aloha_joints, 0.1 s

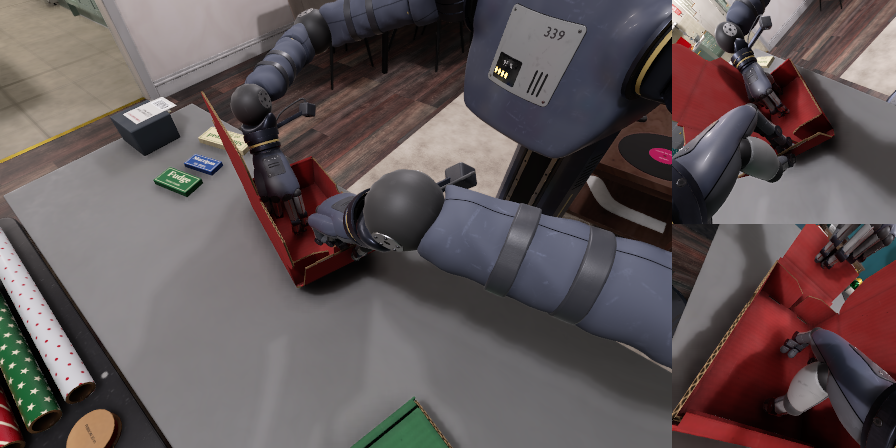R joints 62 47 -72 96 97 -60 -47, 520 -137 18, 1 1 -100, 8 100 1, 73, tips 15 3 125, 24 91 125, 6 91 125, -10 40 66, -21 39 59. L joints 87 44 -91 105 106 -52 -32, 494 65 113, 0 -4 -100, -7 100 -4, 0, tips 16 -33 123, 23 -46 124, 6 -47 124, -10 -43 56, -22 -41 51. Torso joints 593. Base. Camera 644 337 526, -28 -59 -75, -88 47 -5
[1.519, 0.768, -1.587, 1.836, 1.851, -0.910, -0.554, 0.00, 0.016, -0.033, 0.123, 0.023, -0.046, 0.124, 0.006, -0.047, 0.124, -0.010, -0.043, 0.056, -0.022, -0.041, 0.051, 1.081, 0.823, -1.253, 1.677, 1.689, -1.049, -0.819, 0.76, 0.015, 0.003, 0.125, 0.024, 0.091, 0.125, 0.006, 0.091, 0.125, -0.010, 0.040, 0.066, -0.021, 0.039, 0.059, 0.593, 0.000, 0.000, 0.000]

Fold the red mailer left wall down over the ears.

[1.524, 0.768, -1.585, 1.831, 1.856, -0.919, -0.553, 0.00, 0.018, -0.058, 0.113, 0.018, -0.033, 0.118, 0.004, -0.033, 0.114, -0.010, -0.043, 0.055, -0.021, -0.041, 0.052, 1.068, 0.814, -1.267, 1.656, 1.684, -1.052, -0.833, 0.75, 0.015, 0.005, 0.124, 0.024, 0.090, 0.125, 0.007, 0.091, 0.127, -0.010, 0.040, 0.066, -0.021, 0.039, 0.059, 0.593, 0.000, 0.000, 0.000]
